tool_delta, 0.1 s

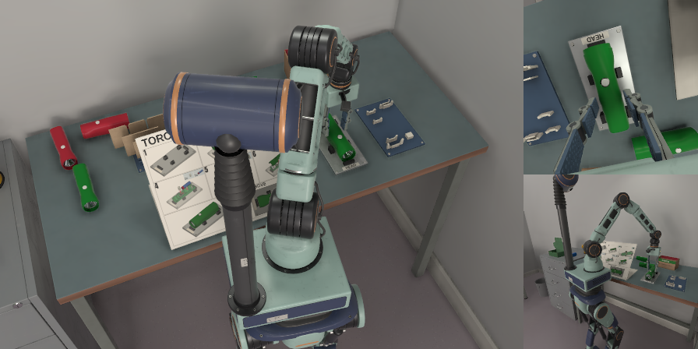R 186 1281 1187, 0 100 1, -93 0 -38, 50. Base. Camera 1355, -2 79 62, 100 3 0

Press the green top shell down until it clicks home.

R500500489
